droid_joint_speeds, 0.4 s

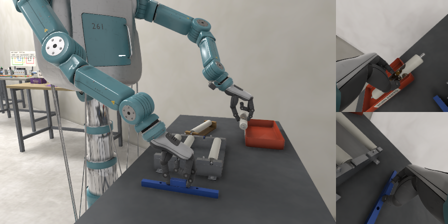R joints 42 3 -38 30 39 -30 -16, 569 -121 31, 0 0 -100, 90 43 0, 24, tips 16 20 124, 16 72 125, 6 45 63. L joints 66 41 -108 79 20 -53 106, 538 319 109, 10 5 -99, -89 -44 -11, 12, tips 15 -28 124, 16 -65 125, 7 -45 63. Torso joints 522. Base. Camera 933 -566 359, -65 72 -24, 74 67 0

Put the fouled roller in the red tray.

[0.00, 0.00, 0.00, 0.00, 0.00, 0.00, 0.00, 0.91, -0.004, 0.002, -0.002, 0.000, 0.000, 0.000, 0.000, 0.000, 0.000, -0.07, 0.22, 0.07, -0.48, 0.05, 0.61, -0.26, 1.00, 0.000, 0.000, 0.000, 0.000, 0.000, 0.000, 0.000, 0.000, 0.000, 0.000, 0.000, 0.000, 0.000]
